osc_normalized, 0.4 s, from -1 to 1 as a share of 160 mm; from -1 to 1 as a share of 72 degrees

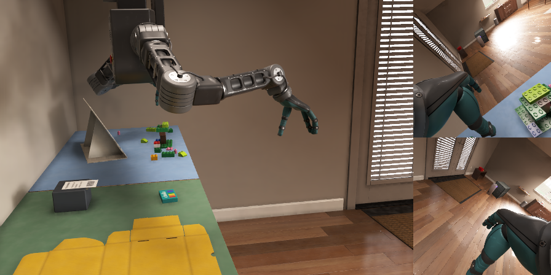R 506 -407 1020, 0 0 -100, 100 0 0, 96, tips 15 -12 123, 21 106 124, 4 106 125, -13 107 122. L 206 631 994, 1 -2 -100, -98 21 -1, 56, tips 15 2 124, 15 -95 126, 6 -43 74, -10 -40 66. Base. Camera -127 -1647 1334, 24 94 -23, 97 -25 -3

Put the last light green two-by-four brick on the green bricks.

[0.000, 0.000, 0.000, 0.000, 0.000, 0.000, -1.00, 0.000, 0.000, 0.000, 0.000, 0.000, 0.000, 0.000, 0.000, 0.000, 0.000, 0.000, 0.000, 0.009, 0.297, 0.017, 0.000, -0.003, 0.437, -0.17, 0.000, 0.000, 0.000, 0.000, 0.000, 0.000, 0.000, 0.000, 0.000, 0.000, 0.000, 0.000, 0.000, 0.000, 0.000]
